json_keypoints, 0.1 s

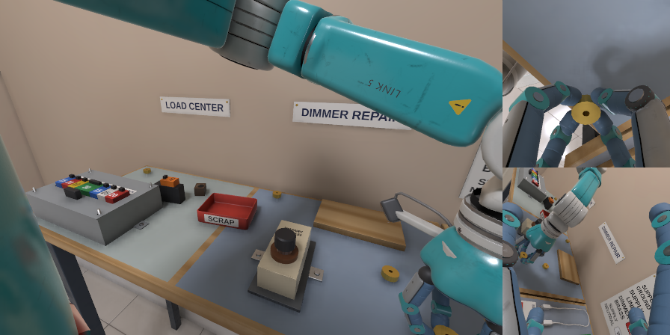R 402 -236 1166, 3 100 -7, 100 -3 4, 126, tips 0 -73 123, 72 0 123, 0 72 123, -72 0 123. L 385 40 903, 0 1 -100, 88 48 0, 17, tips 0 15 122, 15 0 122, 0 -16 122, -16 0 122. Base. Head 48 22. Camera 138 69 1152, 62 69 -37, 74 -67 0
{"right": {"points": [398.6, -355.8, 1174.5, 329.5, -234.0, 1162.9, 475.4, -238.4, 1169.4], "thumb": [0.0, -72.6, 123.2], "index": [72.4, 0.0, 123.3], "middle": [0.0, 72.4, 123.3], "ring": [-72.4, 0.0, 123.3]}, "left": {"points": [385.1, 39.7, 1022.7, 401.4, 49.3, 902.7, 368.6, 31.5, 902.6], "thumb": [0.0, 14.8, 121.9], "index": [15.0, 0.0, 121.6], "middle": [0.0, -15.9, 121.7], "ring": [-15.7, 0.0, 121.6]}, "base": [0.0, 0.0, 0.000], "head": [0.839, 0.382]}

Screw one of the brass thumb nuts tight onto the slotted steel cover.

{"right": {"points": [398.5, -355.7, 1174.6, 329.5, -233.9, 1162.8, 475.3, -238.2, 1169.5]}, "left": {"points": [386.7, 67.3, 1063.3, 395.6, 74.4, 943.4, 377.2, 61.5, 943.3], "thumb": [0.0, -2.6, 112.0], "index": [-9.7, 0.0, 106.1], "middle": [0.0, 8.8, 106.8], "ring": [8.9, 0.0, 105.9]}}
